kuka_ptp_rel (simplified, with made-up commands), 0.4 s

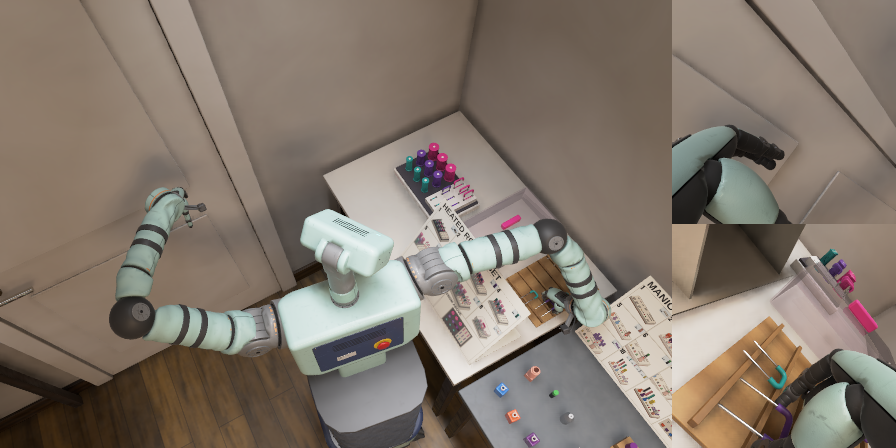R joints -8 99 -115 81 48 94 -20, -58 -621 34, 3 -3 -100, 99 17 2, 19, tips 12 16 104, 13 59 105, 5 37 55. L joints 4 135 13 112 131 -58 50, 440 330 414, 0 0 -100, -100 0 0, 81, tips 13 10 103, 18 -89 104, 3 -90 105. Torso joints 276. Base. Camera -431 72 1617, 49 -9 -87, -32 -95 -8

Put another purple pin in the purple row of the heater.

R: PTP_REL {A1 -2.24, A2 1.28, A3 1.75, A4 9.45, A5 11.87, A6 0.39, A7 -19.39}
R: GRIP(4.4)
